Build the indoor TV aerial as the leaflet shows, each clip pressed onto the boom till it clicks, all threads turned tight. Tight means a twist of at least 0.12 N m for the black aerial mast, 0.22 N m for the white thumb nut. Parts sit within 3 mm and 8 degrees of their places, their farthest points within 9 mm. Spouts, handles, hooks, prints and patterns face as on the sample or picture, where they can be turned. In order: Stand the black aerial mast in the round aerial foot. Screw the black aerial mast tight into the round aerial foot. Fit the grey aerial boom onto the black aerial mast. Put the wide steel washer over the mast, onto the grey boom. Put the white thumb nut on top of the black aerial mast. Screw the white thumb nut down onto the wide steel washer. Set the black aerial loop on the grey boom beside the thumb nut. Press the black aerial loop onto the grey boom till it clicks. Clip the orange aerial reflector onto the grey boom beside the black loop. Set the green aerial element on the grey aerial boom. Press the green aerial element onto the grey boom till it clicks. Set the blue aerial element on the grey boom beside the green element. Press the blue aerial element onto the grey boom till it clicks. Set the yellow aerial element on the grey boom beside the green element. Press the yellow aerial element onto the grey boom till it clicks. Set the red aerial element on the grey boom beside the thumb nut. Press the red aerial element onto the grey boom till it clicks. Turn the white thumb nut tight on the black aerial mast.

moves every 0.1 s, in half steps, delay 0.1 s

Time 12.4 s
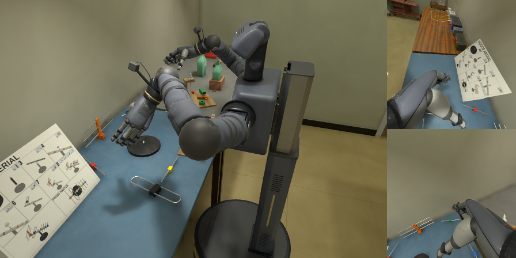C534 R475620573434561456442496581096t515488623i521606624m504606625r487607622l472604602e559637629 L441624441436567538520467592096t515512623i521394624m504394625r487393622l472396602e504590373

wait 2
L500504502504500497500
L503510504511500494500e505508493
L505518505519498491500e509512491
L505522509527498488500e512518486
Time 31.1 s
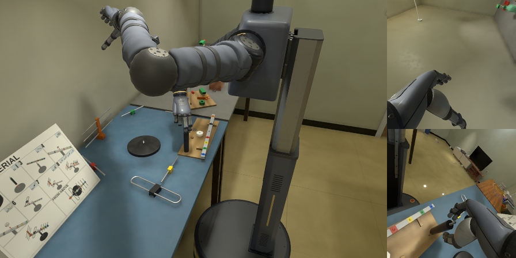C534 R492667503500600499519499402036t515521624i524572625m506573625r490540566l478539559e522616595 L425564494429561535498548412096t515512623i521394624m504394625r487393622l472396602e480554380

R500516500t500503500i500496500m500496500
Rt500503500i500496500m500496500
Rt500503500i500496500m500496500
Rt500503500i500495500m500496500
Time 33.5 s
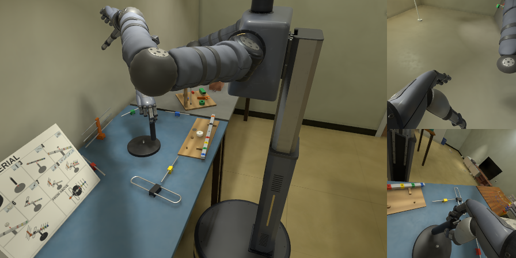C534 R452659509501600500541500409016t515530624i523561626m505562625r490541557l478541551e501604576 L425564494429561535498548412096t515512623i521394624m504394625r487393622l472396602e480554380

R455506513r499502499
R477504508
R492502503
hold
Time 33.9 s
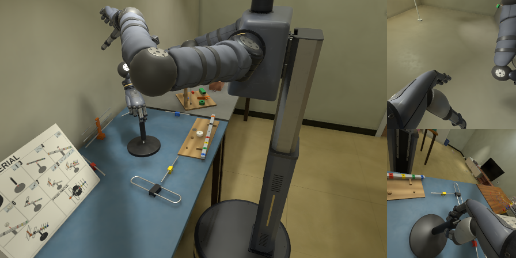C534 R442660512500600501544501410016t515530624i523561626m505562625r490543556l478542551e497601567 L425564494429561535498548412096t515512623i521394624m504394625r487393622l472396602e480554380

hold
R498506502498500500500
R496514503496500499500
R498516500
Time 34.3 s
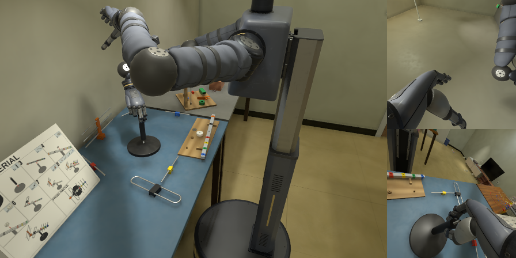C534 R442661512500600501544501410016t515530624i523561626m505562625r489543555l478542551e497601566 L425564494429561535498548412096t515512623i521394624m504394625r487393622l472396602e480554380

R500512500e497496496
R500512500e496494499
R500510500e498496498
R500508500e500498498
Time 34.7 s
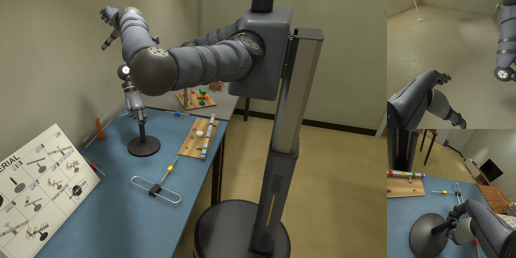C534 R441664512501600499544499410016t515530624i524561625m505562625r489543555l478542551e496601565 L425564494429561535498548412096t515512623i521394624m504394625r487393622l472396602e480554380

hold
hold
hold
R500500500500544500500
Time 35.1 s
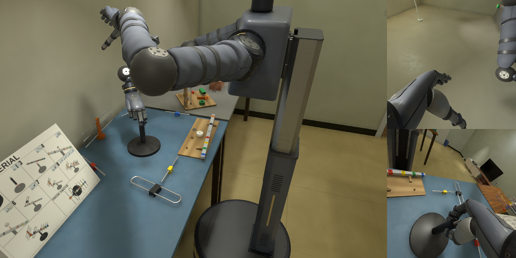C534 R441665512501600499544499410016t515530624i524561625m505561625r489543555l478542551e496601565 L425564494429561535498548412096t515512623i521394624m504394625r487393622l472396602e480554380

R500500500500586500500
R502500502498598500500e550520602
R502498502498594502500
R500500502500588500500e537510559
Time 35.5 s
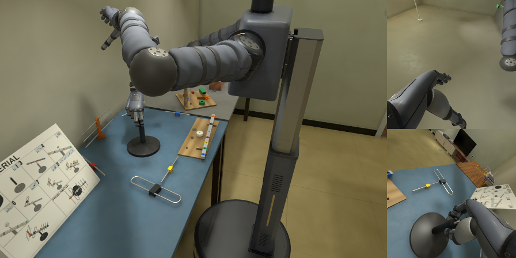C534 R441665512500600499489499401016t515530624i524561625m505562625r489543555l478542551e503605580 L425564494429561535498548412096t515512623i521394624m504394625r487393622l472396602e480554380

R500500500500582500500
R500502498500580500500
R500502500500578500500
R500500500500578500500
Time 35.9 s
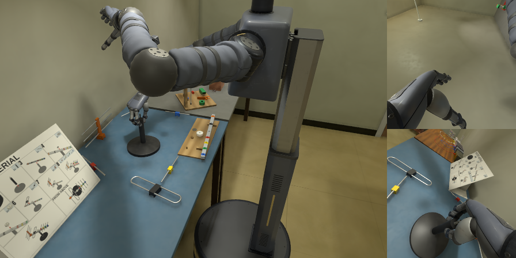C534 R441665512500600500434500425016t515530624i523561625m505562625r489543555l478542551e509606589 L425564494429561535498548412096t515512623i521394624m504394625r487393622l472396602e480554380

R500500500500582500500
R498500500500594502500
R498500500500604502500m501490496
R498500500500608500500
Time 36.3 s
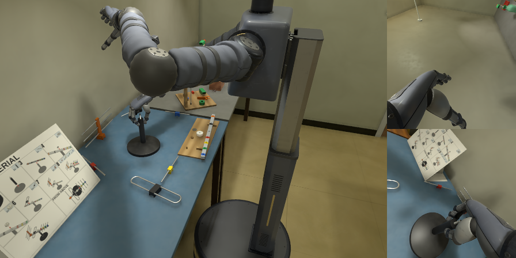C534 R441665512499600499402499479016t515530624i523561625m505562625r489543555l478542551e513614586 L425564494429561535498548412096t515512623i521394624m504394625r487393622l472396602e480554380

R498500500502610500500
R500500500502610500500e482526393
R502502500502608500500t501514496i499493498m499493497e471500399
R502502500502608498500t500504499i500498499m500498499e452466410
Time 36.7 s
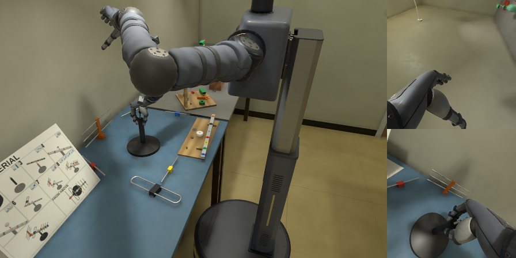C534 R441665512498600500417499556016t515530624i524561625m506563625r489543555l478542551e511623567 L425564494429561535498548412096t515512623i521394624m504394625r487393622l472396602e480554380

R502500500502598498500t500499500i500501500m500501500e448450423
R502500502502560498500t500497500i499502500m500502500e465460457 L500500500
R502500502500522498500t500496500i499503500m500503500
Rt501495500i499505500m500504500
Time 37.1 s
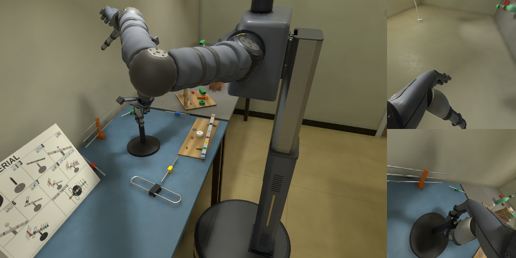C534 R441665512499600501460499592021t515528624i524563626m506565626r489543555l478542551e502616552 L425565494429561535498548412096t515512623i521394624m504394625r487393622l472396602e480554380

R502498500498488498500t501493500i500511500m500508500r500499502l500499501e496494515
R500498500498448500500i500509500m500506500r500498506l501498505
R498500500500410500500t500497500i500505500r500498504l501499504
R500502502500392500500r500498507l501499506
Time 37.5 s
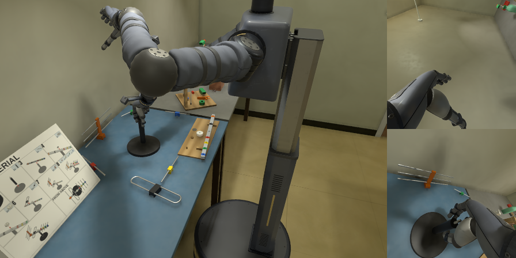C534 R441665512500600500438500579036t515521624i523573626m506572626r490542559l478540554e502615557 L425564494429561536498548412096t515512623i521394624m504394625r487393622l472396602e480554380

R502500502500388500500e516472607
R502500500500388498500r500499505l501499504
R502498500498388498500l500500502e515456589
R502500498498390500500
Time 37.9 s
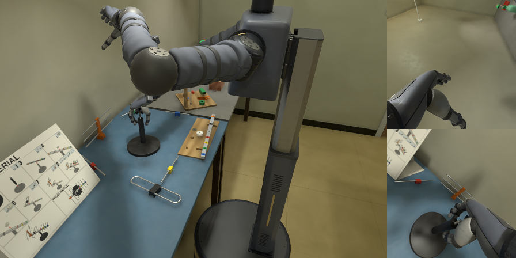C534 R441665512501600501400501509037t515521624i523573626m506573626r490540565l479539559e505610578 L425564494429561535498548412096t515512623i521394624m504394625r487393622l472396602e480554380

R500500500498394500500
R500498500498408500500e493446533
R498496502498424500500
R498498502498434498500
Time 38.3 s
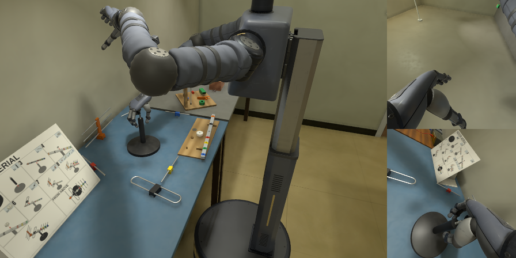C534 R442666512500600501420501440037t515521624i523573626m506573626r490540566l478539559e506599590 L425564494429561535498548412096t515512623i521394624m504394625r487393622l472396602e480554380

R498498502498436498500
R498498500498436500500
R498498498498436500500
R500500498500432500500
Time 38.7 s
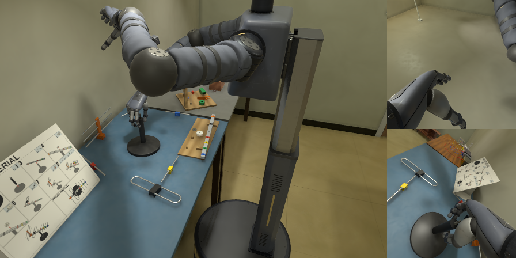C534 R441665512501600501456501410037t515521624i523573626m506573626r490540566l478539559e503594589 L425564494429561535498548412096t515512623i521394624m504394625r487393622l472396602e480554380

R502500500500420500500
R502500500498408500500
R502500500498402500500
R500500500500398500500
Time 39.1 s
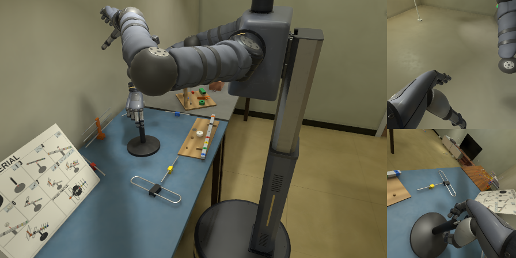C534 R441665513500600500515500401037t515521624i523573626m506573626r490540566l478539559e500599578 L425564494429561535498548412096t515512623i521394624m504394625r487393622l472396602e480554380

R500498500500424500500
R502496498500464500500
hold
hold
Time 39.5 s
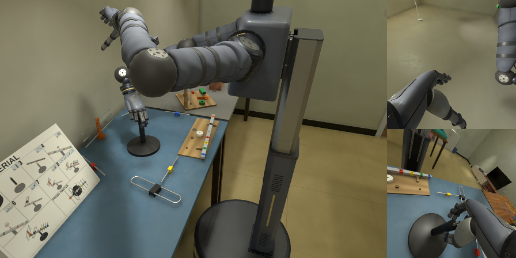C534 R441665512501600499556499417037t515521624i523573626m506573626r490540566l478539559e494597560 L425564494429561535498548412096t515512623i521394624m504394625r487393622l472396602e480554380

hold
hold
R498500500500496502500t500505500i500495500m500494500
R496500501500494502500
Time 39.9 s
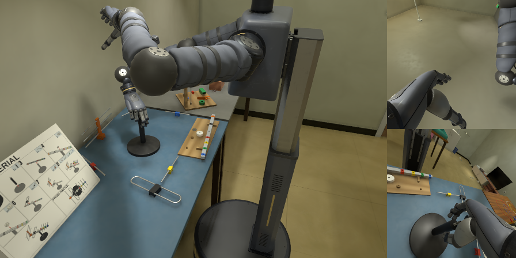C534 R441665512500600500556500417037t515521624i523573626m506573626r490540566l478539559e493597560 L425564494429561535498548412096t515512623i521394624m504394625r487393622l472396602e480554380

Rt500505500i500495500m500494500
Rt500504500i500494500m500494500
Rt500504500i500495500m500494500
Rt500504500i500494500m500494500
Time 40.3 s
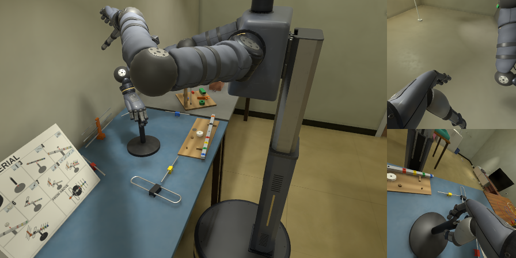C534 R441665513499600500558500419023t515527624i523566626m506564626r490540566l478539559e493597558 L425564494429561535498548412096t515512623i521394624m504394625r487393622l472396602e480554380

Rt500499500i500494500
R500500500500506500500t500499500i500494500m500499499
R500500502500540500500t500508498i500497499m500496498
R498502502502576500500t501517496i499495498m500493497r500500497l501500498e530512603
